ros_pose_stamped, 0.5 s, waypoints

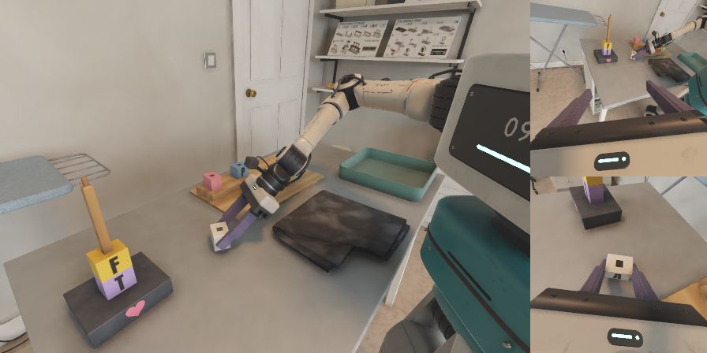R 521 -260 832, 66 25 -70, 36 -93 0, 53. L 420 324 1051, 29 -82 -50, -80 -49 33, 128. Base. Camera 404 257 1254, 1 -90 -44, -100 -2 2
right_pose: {position: {x: 0.5213, y: -0.2604, z: 0.8317}, orientation: {x: -0.908, y: -0.167, z: -0.378, w: 0.070}}
right_gripper: {position: 0.0532}
left_pose: {position: {x: 0.4201, y: 0.3242, z: 1.0514}, orientation: {x: 0.792, y: -0.350, z: 0.345, w: 0.363}}
left_gripper: {position: 0.1280}
base: {forward: 0.0000, left: 0.0000, turn_left: 0.000}

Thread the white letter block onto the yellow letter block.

right_pose: {position: {x: 0.5203, y: -0.2291, z: 0.9271}, orientation: {x: -0.920, y: -0.090, z: -0.380, w: 0.035}}
right_gripper: {position: 0.0389}
left_pose: {position: {x: 0.4199, y: 0.3243, z: 1.0515}, orientation: {x: 0.792, y: -0.350, z: 0.345, w: 0.363}}
base: {forward: -0.0001, left: 0.0000, turn_left: 0.000}
